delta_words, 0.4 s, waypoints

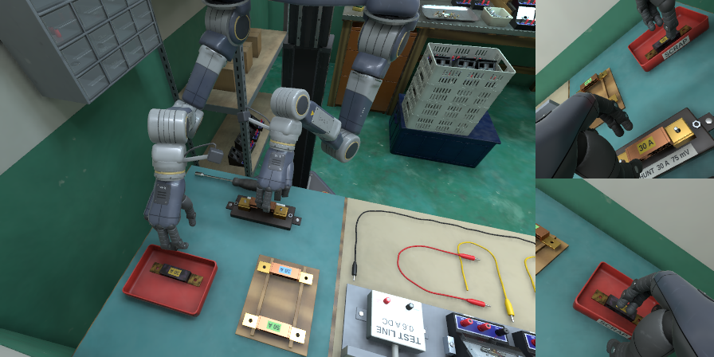R -186 536 292, 12 99 -4, -26 0 -97, 40, tips 15 19 124, 24 74 125, 6 74 125, -10 40 66, -21 39 59. L -3 550 401, -4 100 0, 26 1 97, 37, tips 15 -20 124, 24 -73 125, 7 -73 125, -10 -41 59, -22 -40 54. Base. Camera 633, 0 77 64, 100 0 0

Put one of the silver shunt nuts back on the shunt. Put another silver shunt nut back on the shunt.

R right 7 up 1 away 9 tipright 1 close 1t500500500i500500500m500500500r500500500l500500500 L right 63 up 9 near 18 tipaway 3 tipleft 9 open 2t500501500i500499500m500499500r500500506l501501505
